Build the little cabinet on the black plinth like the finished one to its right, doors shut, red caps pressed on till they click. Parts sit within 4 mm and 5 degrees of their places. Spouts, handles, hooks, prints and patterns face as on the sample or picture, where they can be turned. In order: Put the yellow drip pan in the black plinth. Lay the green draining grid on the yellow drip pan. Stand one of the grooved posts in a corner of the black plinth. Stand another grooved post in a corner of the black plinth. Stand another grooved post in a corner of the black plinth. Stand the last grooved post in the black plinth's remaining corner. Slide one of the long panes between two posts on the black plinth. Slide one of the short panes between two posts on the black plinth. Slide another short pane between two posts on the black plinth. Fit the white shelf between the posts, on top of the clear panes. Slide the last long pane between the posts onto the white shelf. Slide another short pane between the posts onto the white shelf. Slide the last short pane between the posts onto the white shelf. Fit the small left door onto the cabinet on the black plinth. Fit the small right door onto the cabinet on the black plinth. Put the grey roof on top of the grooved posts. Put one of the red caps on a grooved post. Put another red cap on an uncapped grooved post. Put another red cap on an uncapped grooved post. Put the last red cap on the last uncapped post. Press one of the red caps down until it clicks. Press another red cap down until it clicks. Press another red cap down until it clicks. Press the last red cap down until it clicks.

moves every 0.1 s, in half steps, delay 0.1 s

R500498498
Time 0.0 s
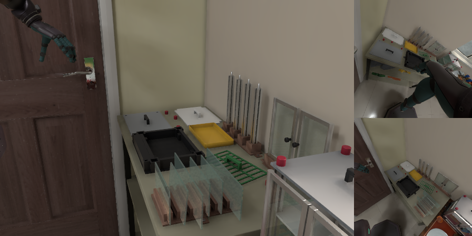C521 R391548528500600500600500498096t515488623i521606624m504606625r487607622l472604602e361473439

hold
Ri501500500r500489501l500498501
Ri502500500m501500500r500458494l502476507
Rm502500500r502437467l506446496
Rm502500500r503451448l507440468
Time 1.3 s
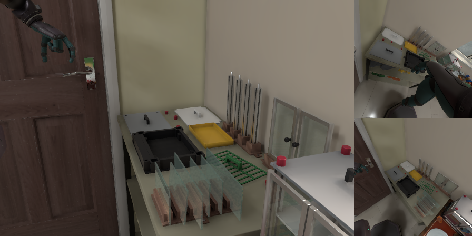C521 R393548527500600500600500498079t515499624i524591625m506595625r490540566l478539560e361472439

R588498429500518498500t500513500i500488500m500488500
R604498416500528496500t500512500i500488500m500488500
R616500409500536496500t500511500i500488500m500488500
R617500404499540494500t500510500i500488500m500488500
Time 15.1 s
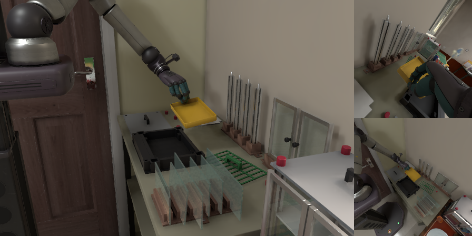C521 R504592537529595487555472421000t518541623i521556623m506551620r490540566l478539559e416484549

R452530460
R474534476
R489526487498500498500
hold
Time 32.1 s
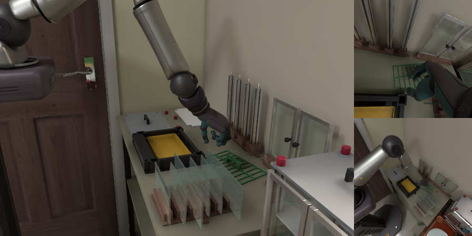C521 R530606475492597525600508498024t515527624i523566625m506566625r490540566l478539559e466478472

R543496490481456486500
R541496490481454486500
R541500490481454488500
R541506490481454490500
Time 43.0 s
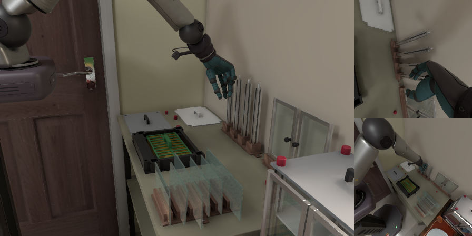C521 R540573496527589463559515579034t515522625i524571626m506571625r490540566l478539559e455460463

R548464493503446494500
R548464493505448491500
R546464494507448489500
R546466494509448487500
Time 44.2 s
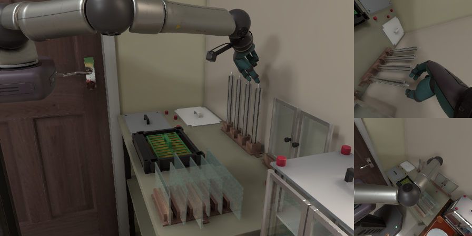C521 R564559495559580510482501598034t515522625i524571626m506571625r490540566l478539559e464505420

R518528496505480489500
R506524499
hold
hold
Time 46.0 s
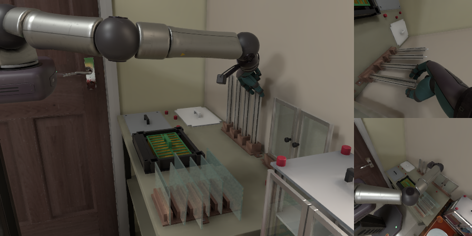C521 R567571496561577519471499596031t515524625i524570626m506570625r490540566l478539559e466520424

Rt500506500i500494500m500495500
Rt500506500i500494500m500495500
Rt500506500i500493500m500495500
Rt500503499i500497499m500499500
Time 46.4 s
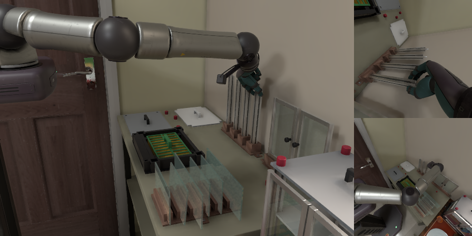C521 R567571496561577519471499596017t515531625i524563626m506563625r490540566l478539559e466520424

Rt501511496i499495498m500497498r500501499
Rt502519494i498492497m500494497r500500497l501500497
Rt502523492i498489496m500491496
Ri498488496r500500497
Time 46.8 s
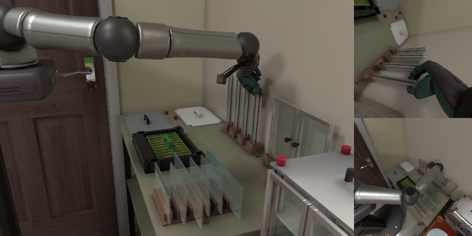C521 R567571496561577519471499596015t515532625i524562626m506562625r490540565l479539558e466520424

Rm499490496r500500497l501500498
R498496500r500500497l501500498
R498484500r500500497l500500498
R498470500r500500497l500500498
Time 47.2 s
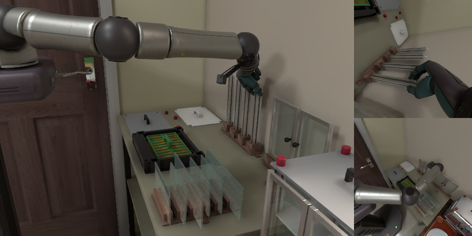C521 R567571496561577519471499596014t515533625i524561626m506562625r491540561l480539555e466520424

R498446500
R494428499m500491496r499501498l500501498
R481414494500498498500
R461414488
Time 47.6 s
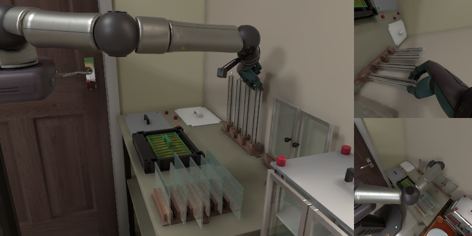C521 R567565496561577519471500596014t515533625i524561626m506562625r490540558l479540553e466516424

R429434477r500501499l500501499
R398460466500500500500e439460405
R375482458e421472391
R363494453r500501499l500501499
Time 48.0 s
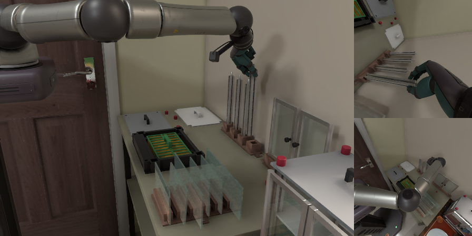C521 R559553493562576519470500595014t515533625i524561626m507562625r490541557l478541551e461507414

R359496453
R355498454
R355498454500500502500
R355498452
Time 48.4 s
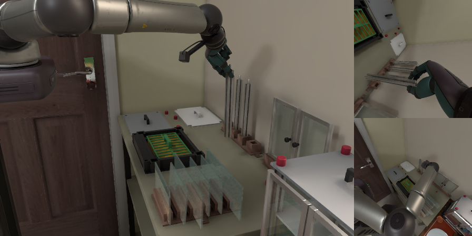C521 R537553485562576519471500596014t515533625i524561626m507562625r490542556l478542551e446503397

R355498452
R357498451e379482435
R357498453e374486442
R357498453e367488448
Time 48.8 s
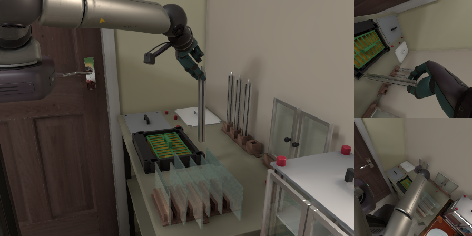C521 R515553477562576519471500596014t515533625i524561626m507562625r490542556l478542551e428498385

R357498453e361492457
R361502455e358500463
R380516461e375510474
R405534469e400518481
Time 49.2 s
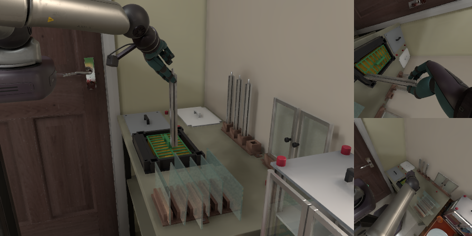C521 R493553469562576519471500596014t515533625i524561626m507562625r490542556l478542551e406496377

R440544482e439524488
R467542491e469520493
R488530497e492514497
R494516501498500500500e498506498
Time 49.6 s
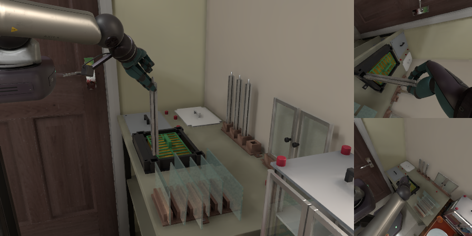C521 R481558465562576519471500596014t515533625i524561626m507562625r490542556l478542551e393500375

hold
hold
hold
hold
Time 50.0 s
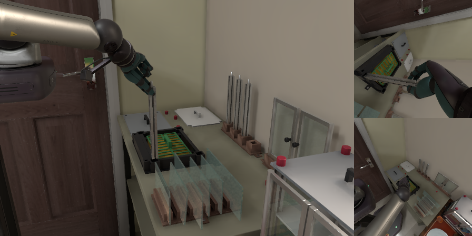C521 R480560465562577519471500596014t515533625i524561626m507562625r490542556l478542551e393501375

hold
hold
R500500502
hold
hold
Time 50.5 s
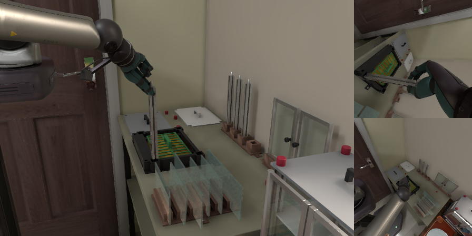C521 R480560465562577519471500596014t515533625i524561626m507562625r490542556l478542551e393500375

R500498502t503521492r500501499
hold
hold
R498504498502502502500
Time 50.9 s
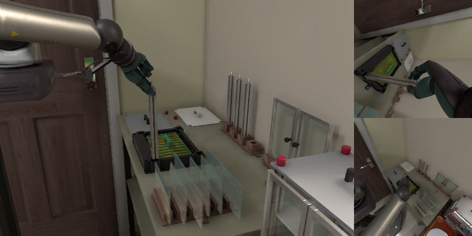C521 R480561465562577519471500596014t516533625i524562626m507562625r490543556l478542550e394500375

R496510496
R496516496
R496518498
R498518500
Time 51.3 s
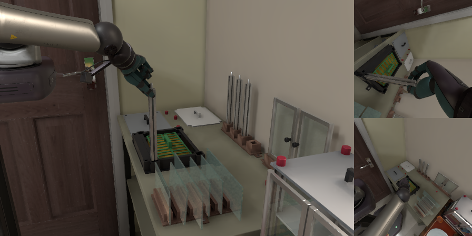C521 R480562465561577519472499596014t516533625i524562626m507562625r490543555l478542550e393501374

R498518502
hold
hold
hold
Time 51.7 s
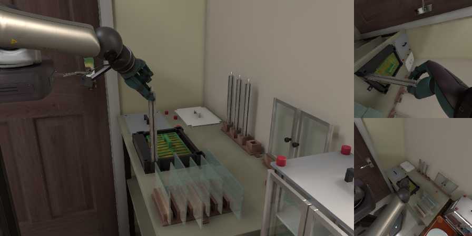C521 R480565465561577519472499596014t516533625i524561626m507562625r490543555l478542550e393503374

hold
R500502502501500506500t503519494i498489497m499492497
R502502502499500512500t502516495i499491497m499493497
R504504500498500522500t502513496i499492497m499495498
R506504499499500534500t502512497i499493498
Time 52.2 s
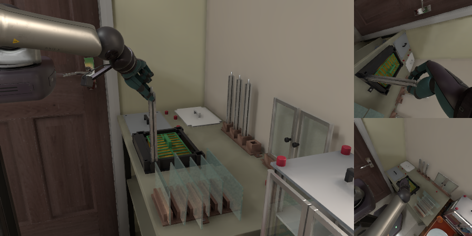C521 R480565465558579519472498596014t515533625i524561626m506562625r490543555l478542550e394503374

R508506501498498542500t502511497m500496499
R510506501499498548500t503510497i499494498m500497499
R510506503497496553500r499500501l500500501
R510506501497496555500t503509498
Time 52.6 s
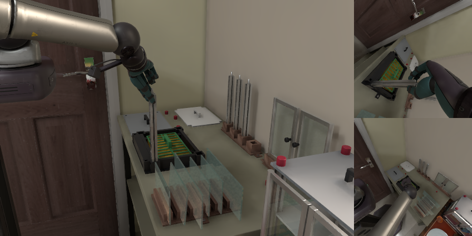C521 R481566465540590519472493596015t515532625i524562626m506562625r490543556l478542550e403499376

R508508501497494555500t503508498i499494498r500500501l501499501
R508510501497494553500r500500501l501499501
R508518501497492551500m500497500
R508526501498494542500r500500501e573522525
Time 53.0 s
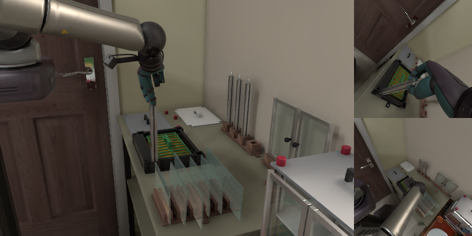C521 R481567465513598518472486595015t515532625i524561626m506562625r490543557l478541552e416497380

R504540502499496530500
R500548502500498518500l500500501
R498552500
R498552500t503506499
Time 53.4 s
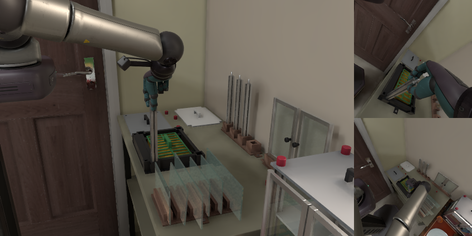C521 R481572465496598518472482594014t515534624i524562626m506563625r490542558l478541553e425500383

R498560500t501506499i499494499
R498562502
R500558502
R498554502
